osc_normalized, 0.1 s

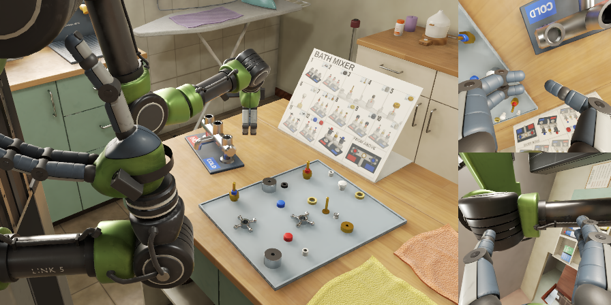R 76 -219 1464, -72 3 69, -69 2 -72, 126, tips 0 -75 146, 12 74 147, -12 74 147. L 413 529 995, 0 1 -100, 14 99 1, 28, tips 0 23 129, 12 -22 131, -12 -22 131. Base. Camera 220 -660 1666, 10 84 -53, 99 -11 0

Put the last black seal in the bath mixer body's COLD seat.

[0.000, 0.000, 0.000, 0.000, 0.000, 0.000, -1.00, 0.000, 0.000, 0.000, 0.000, 0.000, 0.000, 0.000, 0.000, 0.000, 0.085, -0.108, -0.024, 0.004, 0.001, 0.055, 0.56, 0.000, 0.000, 0.000, 0.000, 0.000, 0.000, 0.000, 0.000, 0.000, 0.000, 0.000, 0.000]
